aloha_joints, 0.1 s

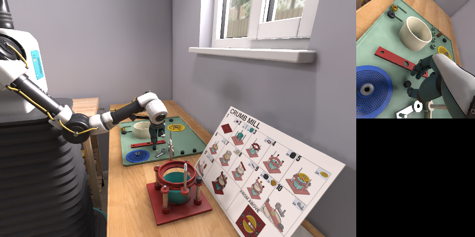R joints 31 -3 83 34 -102 -68, 517 -103 46, 0 0 -100, 17 99 0, 27, tips 15 26 125, 24 68 126, 6 68 125, -10 40 67, -21 39 59. Torso joints 369. Base. Camera 365 -925 490, 29 89 -36, 95 -31 1
[0.543, -0.058, 1.443, 0.595, -1.776, -1.192, 0.29, 0.015, 0.026, 0.125, 0.024, 0.068, 0.126, 0.006, 0.068, 0.125, -0.010, 0.040, 0.067, -0.021, 0.039, 0.059, 0.369, 0.000, 0.000, 0.000]

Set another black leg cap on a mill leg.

[0.529, -0.058, 1.400, 0.588, -1.726, -1.228, 0.29, 0.015, 0.026, 0.125, 0.024, 0.069, 0.125, 0.006, 0.068, 0.125, -0.010, 0.040, 0.067, -0.021, 0.039, 0.059, 0.370, 0.000, 0.000, 0.000]
